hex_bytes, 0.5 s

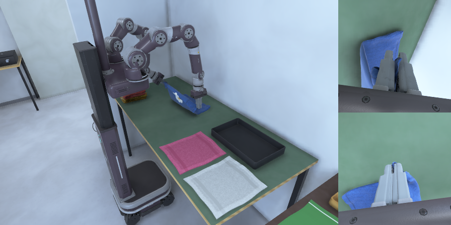R 147 718 1238, 2 100 -5, -87 -1 -50, 2. L -68 723 1633, 71 69 13, 62 -70 36, 9. Base. Camera 1629, -4 52 85, 100 7 0

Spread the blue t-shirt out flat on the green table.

7DEA249AF70C8347F2FFF7F05457AB85E871803F12800800800
